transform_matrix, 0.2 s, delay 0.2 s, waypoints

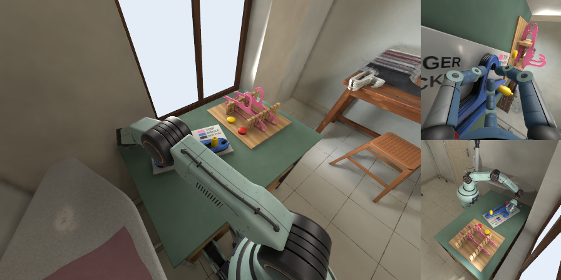R 599 -30 58, 0 -85 -53, -43 -48 77, 20, tips 0 -18 147, 15 9 147, -16 9 147. Base. Camera 40 163 668, 52 -40 -75, -61 -80 0
matrix: 0.904 -0.427 0.005 0.599 -0.221 -0.477 -0.850 -0.030 0.365 0.768 -0.526 0.058; gripper: 0.020; thumb: 0.000 -0.018 0.147; index: 0.015 0.009 0.147; middle: -0.016 0.009 0.147
base: 0.000 0.000 0.000

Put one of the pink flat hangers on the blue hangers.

matrix: 0.906 -0.423 0.004 0.599 -0.218 -0.476 -0.852 -0.037 0.362 0.771 -0.524 0.057; gripper: 0.019; index: 0.016 0.008 0.146
